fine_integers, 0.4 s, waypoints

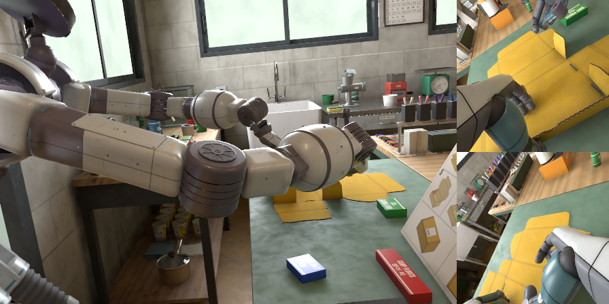R 916 13 922, -32 87 -38, 89 13 -44, 30, tips 24 23 135, 24 93 136, 8 54 93. L 783 169 852, -22 3 -97, -96 17 22, 67, tips 21 -15 153, 30 -102 154, 6 -102 154. Base. Camera 388 -1119 1280, 17 96 -23, 98 -20 -9
91576,1349,92171,-15069,-13096,-4724,3036,2433,2308,13451,2409,9341,13640,845,5427,9300,78298,16941,85160,19146,-22797,-2440,6669,2127,-1477,15322,2978,-10220,15366,589,-10153,15405,0,0,0

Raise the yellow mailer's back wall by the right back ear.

92099,1339,91771,-15827,-10200,-4762,3043,2427,2317,13442,2374,9354,13641,844,5425,9288,77796,17237,83104,18890,-22511,-3311,6561,2129,-1673,15326,2990,-10349,15466,588,-10162,15422,8,-26,-2
